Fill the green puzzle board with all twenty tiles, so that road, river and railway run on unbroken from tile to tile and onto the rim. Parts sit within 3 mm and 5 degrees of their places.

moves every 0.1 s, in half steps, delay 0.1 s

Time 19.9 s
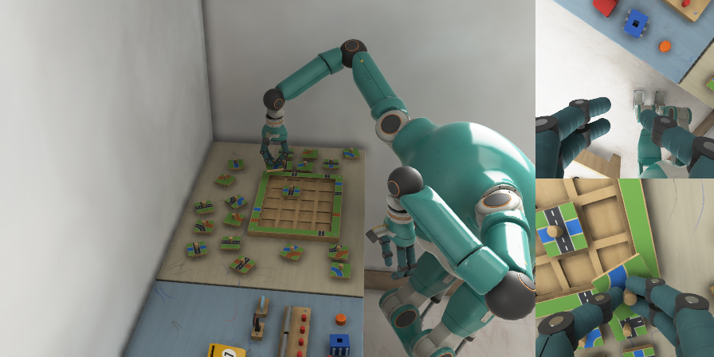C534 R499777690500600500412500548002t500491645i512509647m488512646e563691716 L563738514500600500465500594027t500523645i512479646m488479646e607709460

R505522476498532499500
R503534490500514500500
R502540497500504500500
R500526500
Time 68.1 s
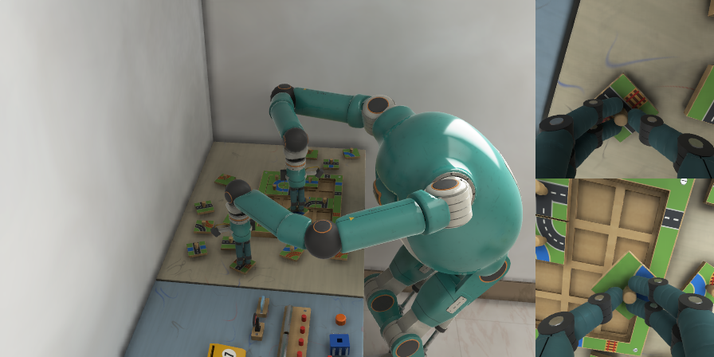C534 R509777634500600500521500402002t500491646i512512647m488508647e510722708 L471791586500600500481500598004t500511645i512490647m488490646e524732531

R437500608500438500500
R443500597500444500500
R452502581500452500500e548472549
R466512557500466503500
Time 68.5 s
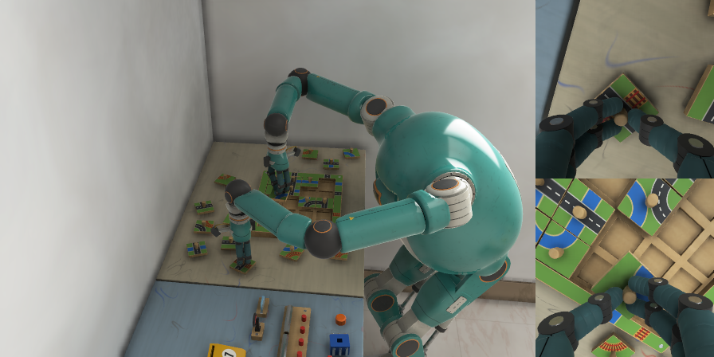C534 R498777653501600500555499416002t500491646i512512647m488508647e521718722 L471791586500600500481500598004t500511645i512490647m488490646e524732531

R480522535500480503500i500497499m500499500
R491534516502490501500
R498538503
R500526500
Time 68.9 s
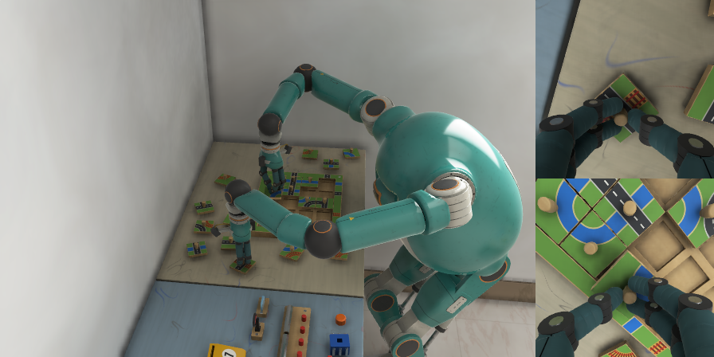C534 R494783660500600500566500425002t500491646i512511647m488509647e526717727 L471791586500600500481500598004t500511645i512490647m488490646e524732531

hold
R500500500
hold
hold
hold
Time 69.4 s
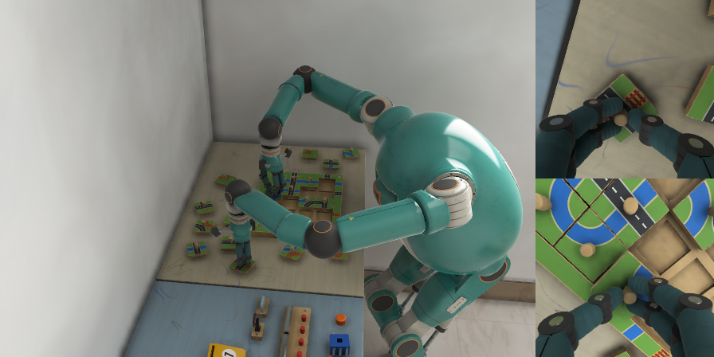C534 R494785660500600500566501424002t500491646i512511647m488509647e526718727 L471791586500600500481500598004t500511645i512490647m488490646e524732531

R497500500494508501500
R496502502492514501500 Li500502499
R498506503494510501500
R500510500
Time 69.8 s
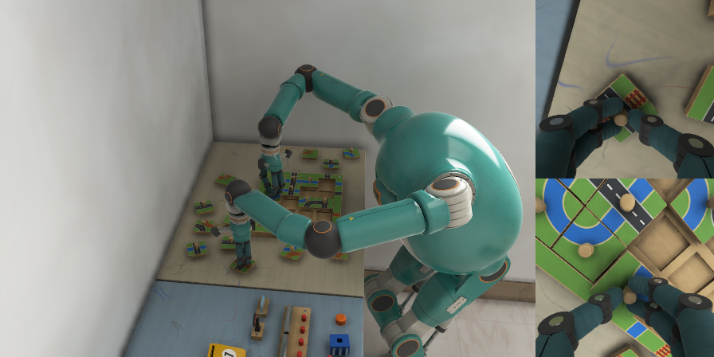C534 R494785660499600496561498420002t500491646i512511647m488509647e527718728 L471791586500600500481500598004t500511645i512490646m488490646e524732531

R500512500
R500512500
R500514500
R500514500
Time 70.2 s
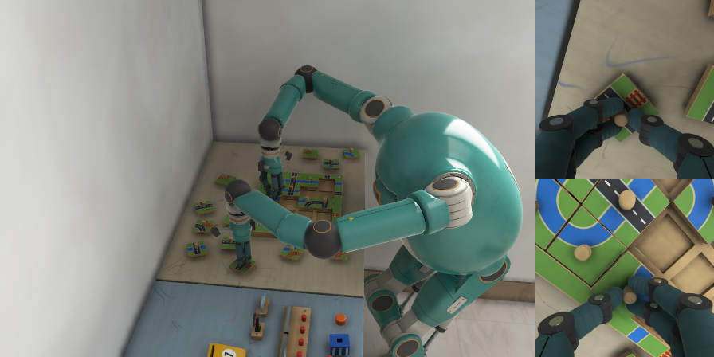C534 R494788660499600496561498420002t500491646i512511647m488509647e527719728 L471791586500600500481500598004t500511645i512490646m488490646e524732531

hold
hold
R500500500
hold
Rt500502499i500498499
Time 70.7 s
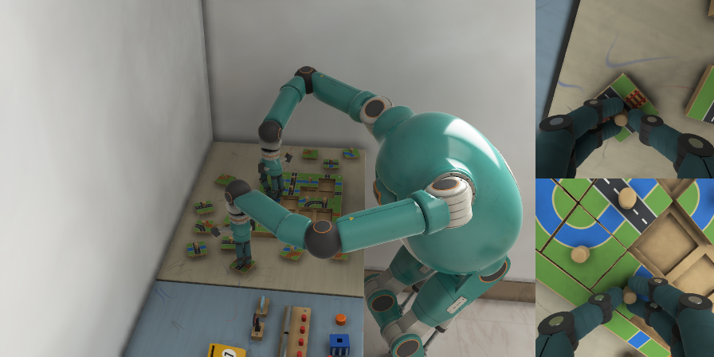C534 R494789660499600496561498420002t500491646i512511647m488509647e527719728 L471791586500600500481500598004t500511645i512490646m488490646e524732531

R500502500t500501500i500499500m500499500
Rt500499500i500501500m500501500 L500496500
R500498500t500498500i500502500m500503500 L500484500
R500492500t500496500i500504500m500504500 L502470501
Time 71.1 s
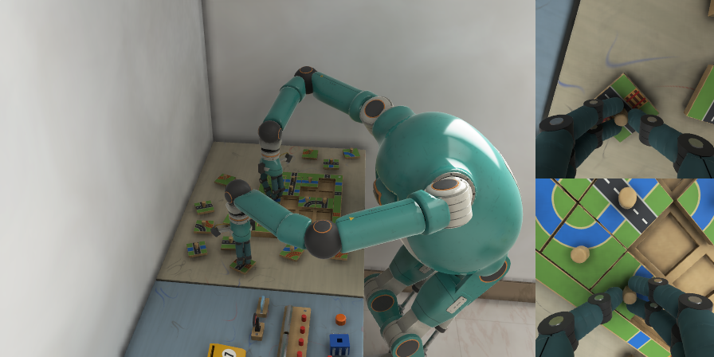C534 R494789660499600496561498420004t500490646i512512647m488509647e527719728 L471791586500600500481500598004t500511645i512490646m488490646e524731531

R500476500t500495500i500505500m500505500 L512458511500498500500
R499462502t500489500i500511500m500512500 L525452523500494500500
R489456509i500507500m500510500 L547456541500490500500
R474460523503500500500i500504500 L566464560500486500500
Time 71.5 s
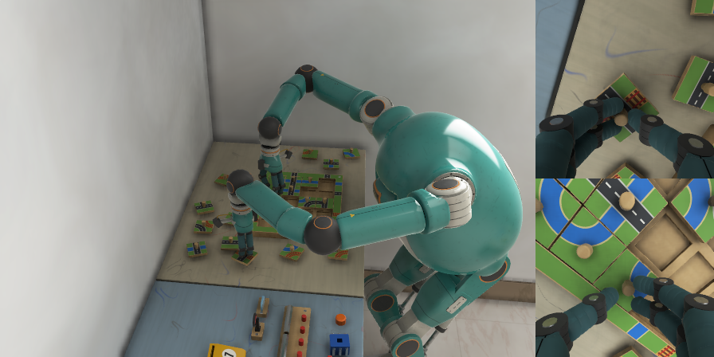C534 R493784661499600496561498421020t500481646i512520647m488518647e528717729 L475782589500600500478500598004t500511645i512490646m488490646e524727531

R454476541 L582476574498484499500
R433492555504500498500 L591486583498482499500
R419500568 L592494584500482500500
R409502575503500500500 L594498585501482498500
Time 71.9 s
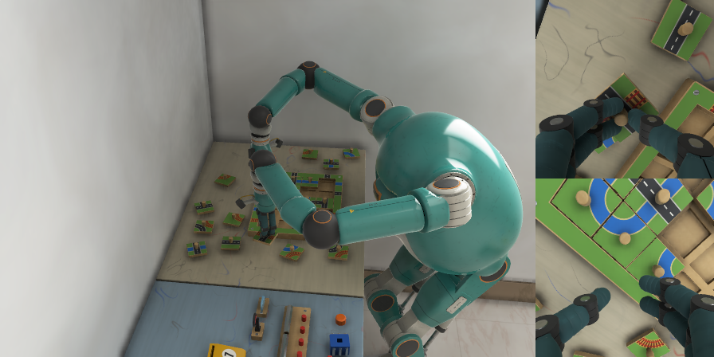C534 R484779669499600498560499420027t500477646i512522647m488522647e528715729 L491778603500600499468501595004t500511645i512490646m488490646e523726535

R407502578 L596500586501480498500
R410502578e481504486 L594500585500480500500
R417508571 L595500583500480500500
R429516557 L594500582501480498500
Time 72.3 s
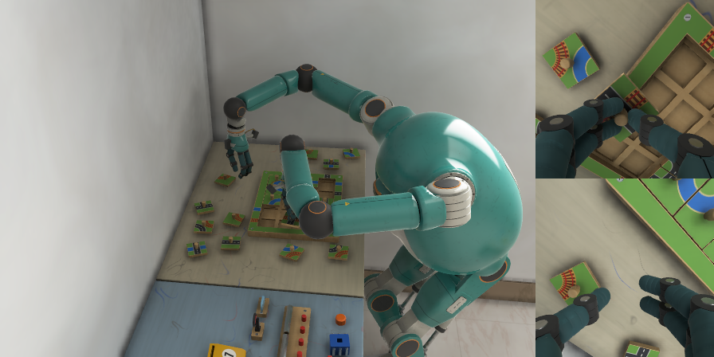C534 R463780687501600499560499420027t500477646i512522647m488522647e525718726 L515778623500600499453500588004t500511645i512490646m488490646e521728550

R451526541503500502500 L584498575501484498500
R471530526 L570502563501486498500
R487520511 L548510542500490500500
L530522527500494500500
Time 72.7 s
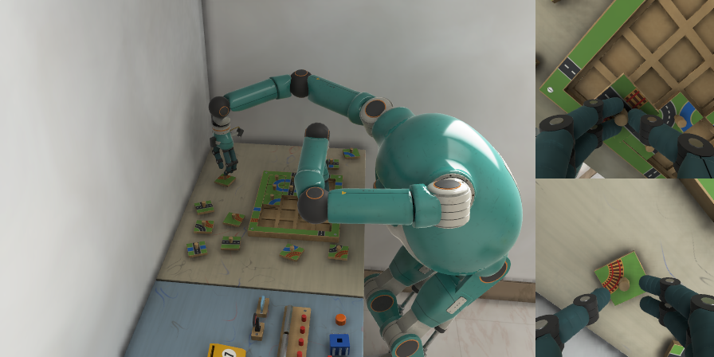C534 R453785695500600500560500420027t500477646i512522647m488522647e522721723 L532778638500600499443500582004t500511645i512490646m488490646e522728564

L513532512
R500500500 L505538504
L500526500503500500500
hold
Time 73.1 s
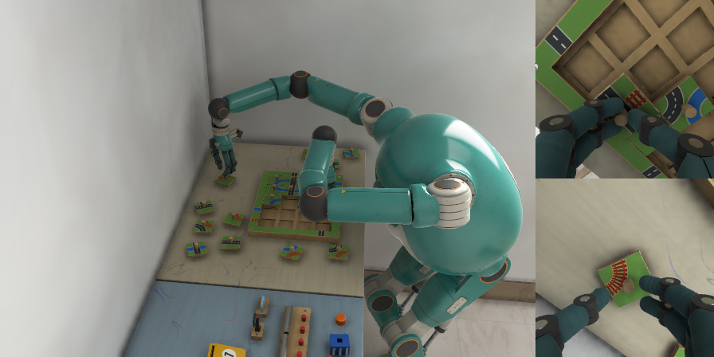C534 R453785695500600500560500420027t500477646i512522647m488522647e522721723 L535784640500600499442501581004t500511645i512490646m488490646e523731566

hold
hold
R498512499t500506500i500495500m500493500 L504502498498498499500
R500524497 L507504497
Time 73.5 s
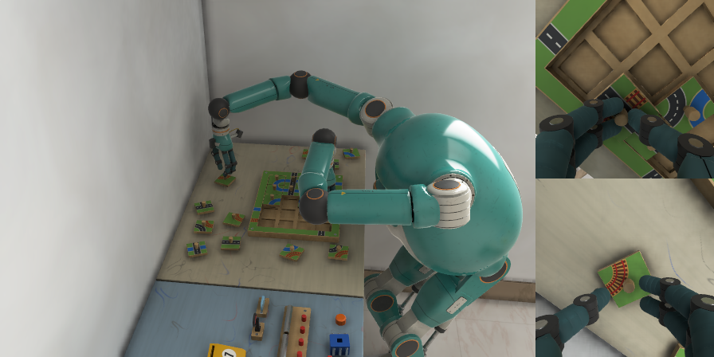C534 R453785695500600500560500420027t500477646i512522647m488522647e522721723 L535785640500600500442500581004t500511645i512490646m488490646e523732565

R500528497t500506500i500495500m500493500 L506510499
R501522498t500506500i500495500m500493500 L503512500
R500514500t500506500i500495500m500493500 L500514500
R500508500t500506500i500494500m500493499 L500512500
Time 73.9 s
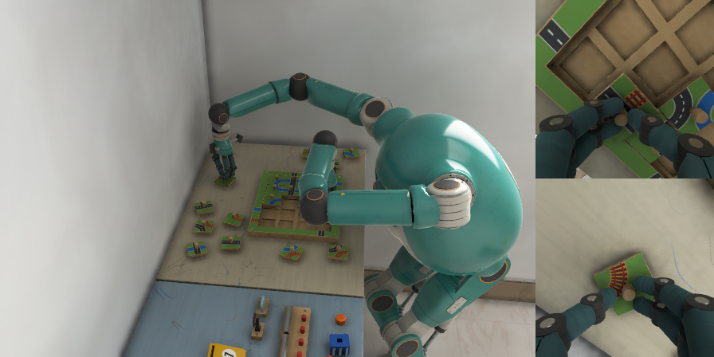C534 R453790695500600500560500420011t500486646i512515647m488513647e521723723 L536787639500600499441501581004t500511645i512490646m488490646e523734565

Rt500506500i500494500m500493499 L500514500
Rt500506500i500494500m500494500 L500514500
Rt500503498i500498499m500498499
Rt500503498 L500502500
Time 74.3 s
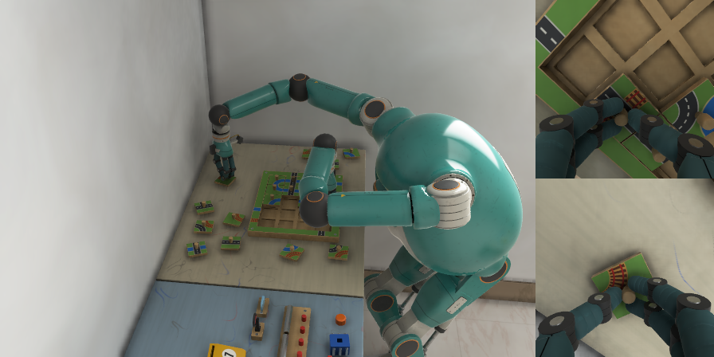C534 R453791695500600500560500420002t500490647i512511648m488507647e521724723 L536790639500600500441501581004t500511645i512490646m488490646e523735565

Ri500498498
hold
Lt500499499i500501499m500500501
R500498500 L500502500t500499500i500501500m500500501
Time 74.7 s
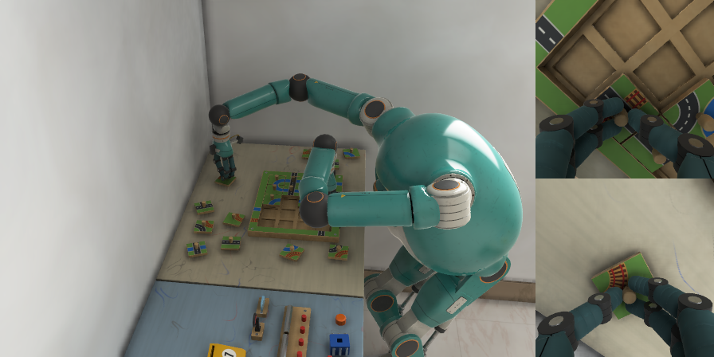C534 R453791695500600500560500420002t500490646i512512647m488508647e521724723 L536790639500600500441501581003t500511645i512491646m488490646e523735565

R500496500 Lt500501500i500499500m500499500
R500484500 L500500500t500502500i500498500m500498499
R502470497500502500500 L500494500t500504500i500496500m500497499
R509458487500508500500 L500476500t500505500i500495500m500495500
